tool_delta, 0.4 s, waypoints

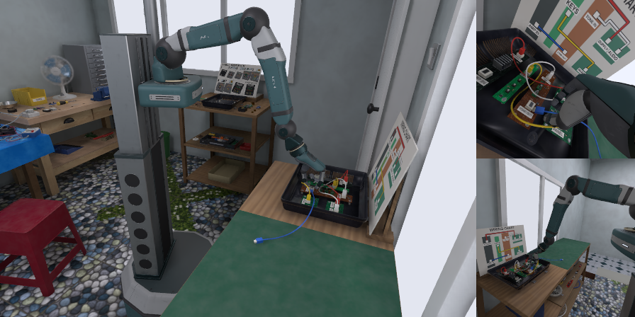R 287 513 890, 2 100 4, 90 0 -45, 12, tips 15 27 124, 16 66 126, 6 44 75. Base. Camera 1358, 1 42 91, 100 -2 0

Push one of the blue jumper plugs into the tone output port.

R509500527500491485499t500501500i500499500m500500500
